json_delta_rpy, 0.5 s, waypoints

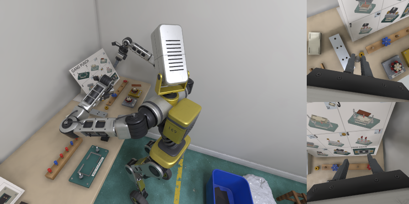R 647 -180 204, 35 23 -91, 56 -83 0, 56. L 455 107 122, 41 -9 -91, -24 -97 -1, 18. Base. Camera -209 536 787, 40 -64 -65, -78 -61 13

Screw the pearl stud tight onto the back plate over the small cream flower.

{"right": {"position": {"x": 0.1, "y": -0.1, "z": 0.0}}, "left": {"position": {"x": -48.8, "y": -172.2, "z": -13.0}, "rotation": {"roll": -0.2, "pitch": -0.1, "yaw": -15.1}, "grip": 0.11}, "base": {"forward": -0.2, "left": 0.1, "turn_left": 0.0}}
